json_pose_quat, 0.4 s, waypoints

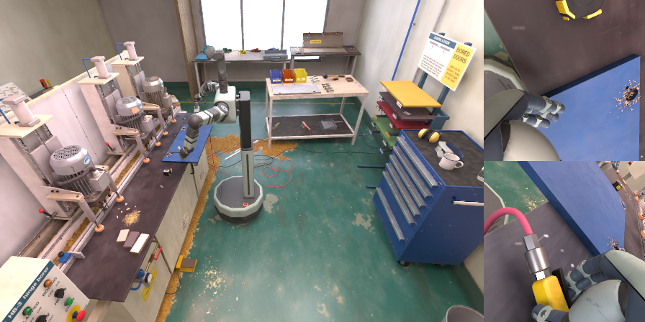R 392 -505 865, -1 1 -100, 12 99 0, 25, tips 22 23 103, 15 63 105, 3 57 105, -10 57 101. L 412 271 964, 43 -90 -5, 2 -4 100, 81, tips 12 10 103, 18 -89 104, 3 -90 105, -10 -90 102. Base. Camera -119 1810 2047, 3 -79 -61, -100 0 -4
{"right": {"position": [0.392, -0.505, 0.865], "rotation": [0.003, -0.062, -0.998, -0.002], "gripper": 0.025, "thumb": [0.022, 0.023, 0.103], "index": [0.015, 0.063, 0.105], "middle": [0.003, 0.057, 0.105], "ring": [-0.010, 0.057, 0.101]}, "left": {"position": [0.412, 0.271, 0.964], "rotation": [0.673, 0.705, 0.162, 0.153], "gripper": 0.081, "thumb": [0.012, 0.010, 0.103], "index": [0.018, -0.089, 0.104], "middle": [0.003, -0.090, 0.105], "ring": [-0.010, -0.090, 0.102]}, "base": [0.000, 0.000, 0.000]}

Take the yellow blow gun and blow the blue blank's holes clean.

{"right": {"position": [0.376, -0.483, 0.913], "rotation": [0.037, -0.071, -0.997, 0.006], "gripper": 0.010, "thumb": [0.014, 0.059, 0.085], "index": [0.017, 0.036, 0.096], "middle": [0.004, 0.044, 0.100], "ring": [-0.010, 0.051, 0.100]}, "left": {"thumb": [0.012, 0.011, 0.103], "middle": [0.004, -0.090, 0.105]}}
